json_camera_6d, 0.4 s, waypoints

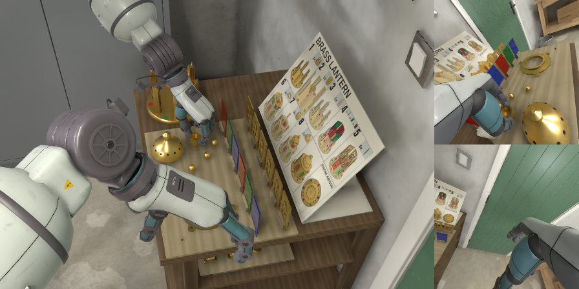R -35 142 779, -2 66 75, 99 11 -7, 119, tips 21 -14 152, 30 130 154, 6 130 155. L -59 -24 1431, -2 66 75, -85 -41 34, 11, tips 21 -35 153, 26 -79 155, 8 -55 85. Base. Camera 1109, 2 -66 -75
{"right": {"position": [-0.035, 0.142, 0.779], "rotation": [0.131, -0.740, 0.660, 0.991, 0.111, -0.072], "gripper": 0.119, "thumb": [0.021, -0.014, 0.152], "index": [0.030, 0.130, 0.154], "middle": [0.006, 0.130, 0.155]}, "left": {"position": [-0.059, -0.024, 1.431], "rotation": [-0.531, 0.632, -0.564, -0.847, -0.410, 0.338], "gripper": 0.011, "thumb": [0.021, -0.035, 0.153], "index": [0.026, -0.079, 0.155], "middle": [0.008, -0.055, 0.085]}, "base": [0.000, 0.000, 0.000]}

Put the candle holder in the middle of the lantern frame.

{"right": {"position": [-0.035, 0.142, 0.779], "rotation": [0.131, -0.740, 0.660, 0.991, 0.111, -0.072], "gripper": 0.119, "thumb": [0.021, -0.014, 0.152], "index": [0.030, 0.130, 0.154], "middle": [0.006, 0.130, 0.155]}, "left": {"position": [-0.058, -0.029, 1.424], "rotation": [-0.532, 0.632, -0.564, -0.847, -0.410, 0.338], "gripper": 0.000, "thumb": [0.025, -0.061, 0.145], "index": [0.028, -0.053, 0.146], "middle": [0.008, -0.055, 0.080]}, "base": [0.000, 0.000, 0.000]}
